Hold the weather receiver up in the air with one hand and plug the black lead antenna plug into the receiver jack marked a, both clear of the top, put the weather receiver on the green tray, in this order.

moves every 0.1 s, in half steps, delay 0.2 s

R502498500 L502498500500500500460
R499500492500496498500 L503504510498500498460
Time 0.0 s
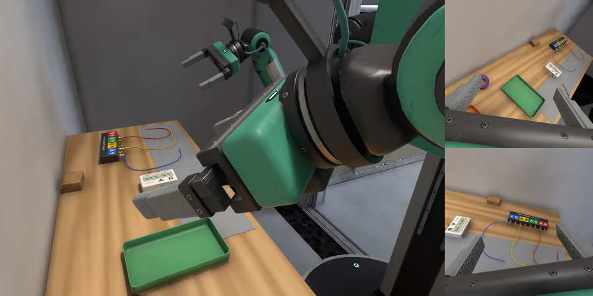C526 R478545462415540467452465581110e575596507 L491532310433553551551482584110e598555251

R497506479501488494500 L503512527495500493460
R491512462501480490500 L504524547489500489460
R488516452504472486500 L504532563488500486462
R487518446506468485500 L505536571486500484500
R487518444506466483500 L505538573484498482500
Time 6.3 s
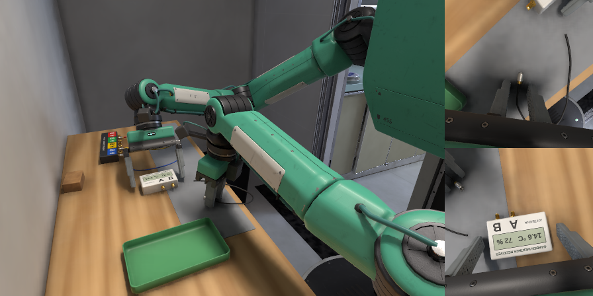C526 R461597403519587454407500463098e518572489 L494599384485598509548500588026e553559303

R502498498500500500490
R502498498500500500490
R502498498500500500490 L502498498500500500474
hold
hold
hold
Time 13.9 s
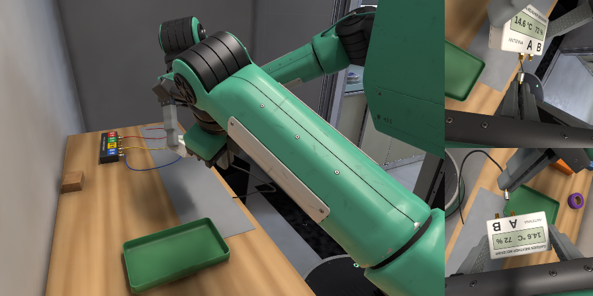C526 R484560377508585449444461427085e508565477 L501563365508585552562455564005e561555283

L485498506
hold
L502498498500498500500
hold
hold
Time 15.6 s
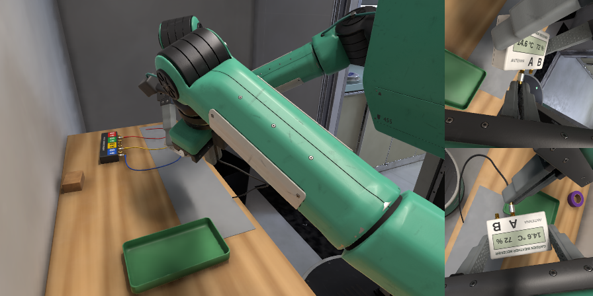C526 R484560378507586449444462427085e508564477 L495562368508585552561455565005e557552287

L490496513
L488496513
L488496513
hold
hold
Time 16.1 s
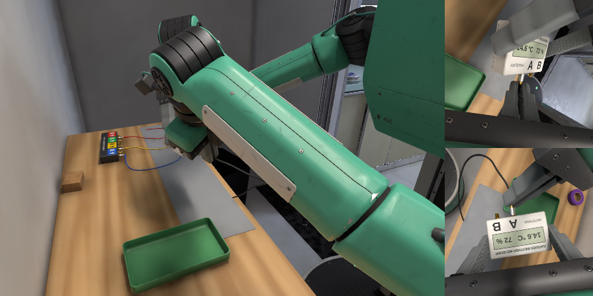C526 R483560378506586450444462427085e508564478 L493562370509585551561454565005e556551289

hold
L502498502
L508498497
L511500493
L511500493
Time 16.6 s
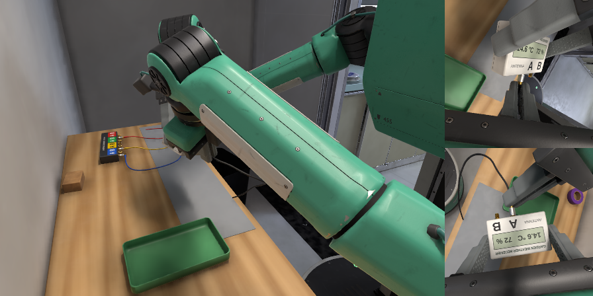C526 R484560378507586450444462427085e508564477 L494562369508585552561455565005e557551288

L509500495
L509500495
hold
hold
hold
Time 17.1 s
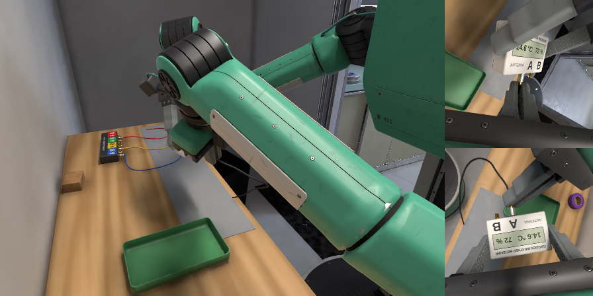C526 R485560377509585449444462426085e508565477 L495562368507585553561455565005e558553286

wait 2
L502498498498502500515
L502496498
L505488491
L509480481
L515466464500498502500
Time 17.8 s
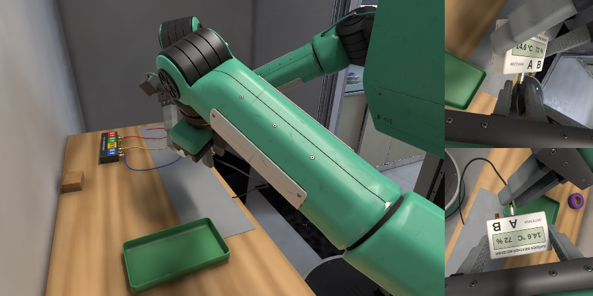C526 R485560377508585449444462427085e508565477 L495562368508585552561455565020e558552286

R503498496 L520456452499494504500
R500504486503506496500 L526462455494484511500
R495510475505514491500 L531476464489476519500
R491516461510520485500 L532484470489472521500e534504458
R488520450511524481500 L532488472489472521500
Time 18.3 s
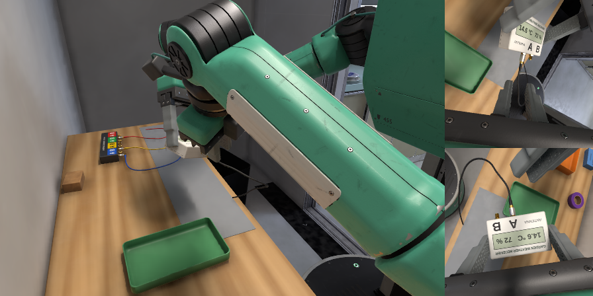C526 R484562374509586450439465429085e507565474 L501553358495587548557463573020e563549276

R487522446511526479500e490508434 L532488472487472521500
R487522446509528479500 L532488472485472520520
R487520446507528479500 L532486472485472518500
R487524446505528478500 L534486472484470518500
R487542448503526478500 L534486472484470518500
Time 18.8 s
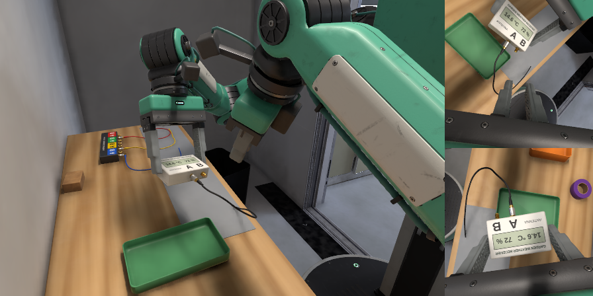C526 R480567362514588455421483441085e504566458 L508551351470589535543480588037e571548266

R488560454503524480500 L534488472484472516500
R492570469502516486500 L529488476484476514500
R498568484501508494500 L525488479486480512500e504470486
R501556496 L520492484489484509500e504464484
R502540500 L516494488491488505500e504468484
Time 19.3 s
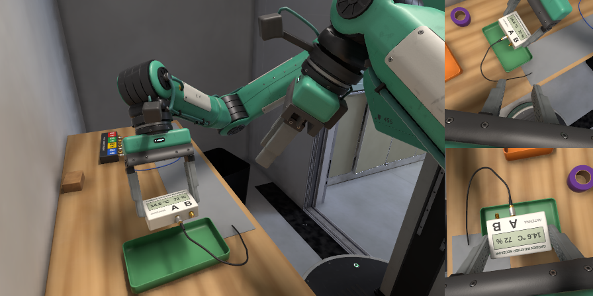C526 R477582351520587455409499458085e507571451 L516548344451586512522499598040e574542261

R500518500498500500500 L509496495e501482494
R502506500 L504498499
R502498500500500500500 L502498500500500500500
hold
hold
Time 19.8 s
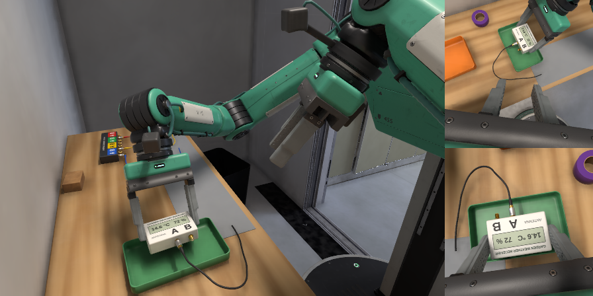C526 R477589350520587454409499458085e509574451 L518547342448585504515504599040e574537260

R504500503
R505504505500502502500
R505506507
R503506504500502502500
R504508503e508512499
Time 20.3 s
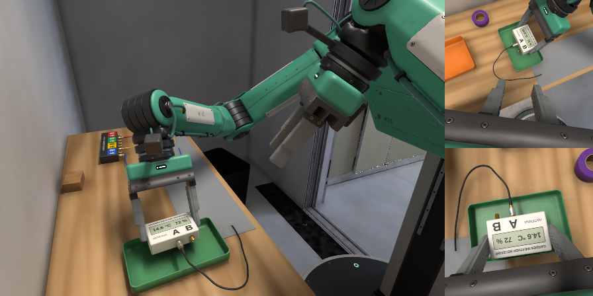C526 R478591351519587454409498459085e509574452 L518547342448585504515504599040e574537260

R502510502
R502510502
R502508500
R502508500
R502508500
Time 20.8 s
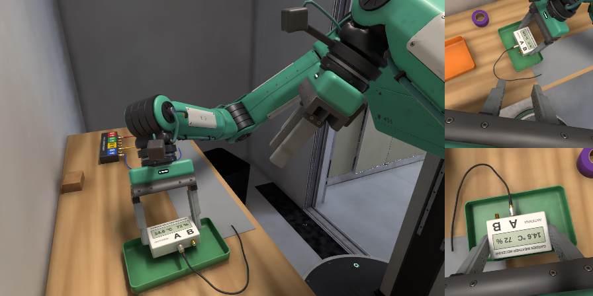C526 R478594351518587454409498460085e511576453 L518547342448585504515504599040e574538260

R502508502
R502508502
R502508500
R502510500
R502510500
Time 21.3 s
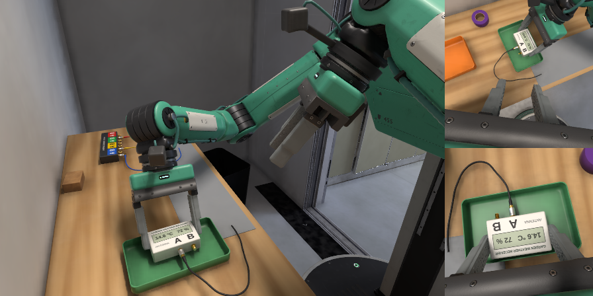C526 R478596351519587454409498459085e511577453 L518547342448585504515504599040e574538260

R502498500
hold
hold
hold
hold
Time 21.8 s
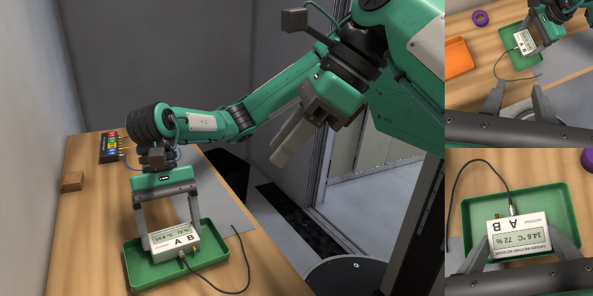C526 R478596351519587454409498459085e511577453 L518547342448585504515504599040e574538260

hold
R502498500500500500510
R502498500500500500508
hold
R502490500
